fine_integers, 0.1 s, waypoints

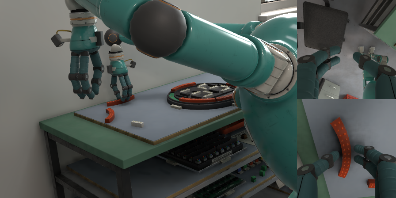R 671 -270 40, -5 5 -100, -86 51 7, 28, tips 0 -23 146, 12 22 147, -12 22 147. L 450 345 239, 1 5 -100, 0 -100 -5, 24, tips 0 21 145, 12 -20 146, -12 -20 146. Base. Camera -9 1137 463, 36 -89 -27, -93 -35 -9
67054,-27008,4007,15406,-27117,-1009,2764,0,-2280,14572,1151,2199,14678,-1152,2189,14659,45039,34483,23911,-30906,-19,-95,2370,0,2105,14508,1152,-1975,14644,-1152,-1975,14644,0,0,0

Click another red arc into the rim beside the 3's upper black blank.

67096,-26975,3533,15408,-27127,-1008,2807,0,-2290,14570,1152,2165,14669,-1151,2192,14636,45014,34471,23920,-30905,-18,-98,2411,0,2099,14512,1151,-1994,14644,-1151,-1994,14644,33,31,3
